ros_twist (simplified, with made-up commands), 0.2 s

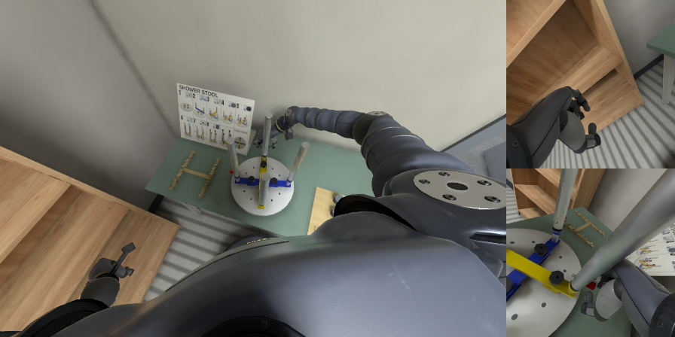R 547 -243 122, -13 6 -99, 42 91 0, 13, tips 16 27 106, 17 67 108, 6 43 71, -10 40 62, -21 40 56. L 240 416 133, 0 0 -100, -64 -77 0, 14, tips 17 -27 106, 17 -67 108, 6 -44 74, -10 -40 66, -21 -39 60. Base. Head -20 62. Camera 110 -22 821, 44 -16 -88, -34 -94 0

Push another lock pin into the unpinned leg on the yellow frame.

right_twist: {linear: {x: 0.077, y: -0.046, z: 0.037}, angular: {x: -0.01, y: -0.02, z: -0.02}}
right_gripper: {position: 0.013}
right_thumb: {thumb_x: 0.000, thumb_y: 0.000, thumb_z: 0.000}
right_index: {index_x: 0.000, index_y: 0.000, index_z: 0.000}
right_middle: {middle_x: 0.000, middle_y: 0.004, middle_z: 0.005}
right_ring: {ring_x: 0.000, ring_y: 0.000, ring_z: 0.000}
right_little: {little_x: -0.001, little_y: 0.001, little_z: 0.005}
left_twist: {linear: {x: 0.000, y: 0.000, z: 0.000}, angular: {x: 0.00, y: 0.00, z: 0.00}}
left_gripper: {position: 0.014}
left_thumb: {thumb_x: 0.000, thumb_y: 0.000, thumb_z: 0.000}
left_index: {index_x: 0.000, index_y: 0.000, index_z: 0.000}
left_middle: {middle_x: 0.000, middle_y: 0.000, middle_z: 0.000}
left_ring: {ring_x: 0.000, ring_y: 0.000, ring_z: 0.000}
left_little: {little_x: 0.000, little_y: 0.000, little_z: 0.000}
cmd_vel: {linear: {x: 0.000, y: 0.000}, angular: {z: 0.00}}
head: {pan: 0.00, tilt: 0.00}
